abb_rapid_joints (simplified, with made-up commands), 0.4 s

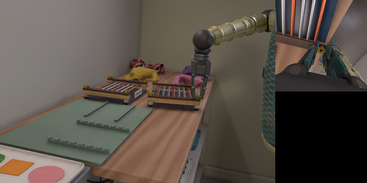R joints 109 72 61 141 -95 -79 138, 464 -287 76, 0 0 -100, -94 -34 0, 22. Torso joints 672. Base. Camera 147 862 366, 46 -86 -24, -88 -48 5
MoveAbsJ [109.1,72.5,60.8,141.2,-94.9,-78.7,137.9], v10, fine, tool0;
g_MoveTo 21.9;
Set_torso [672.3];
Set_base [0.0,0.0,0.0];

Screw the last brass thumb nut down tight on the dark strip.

MoveAbsJ [107.7,72.4,61.6,140.9,-95.4,-79.0,166.4], v20, fine, tool0;
g_MoveTo 32.1;
Set_torso [676.5];
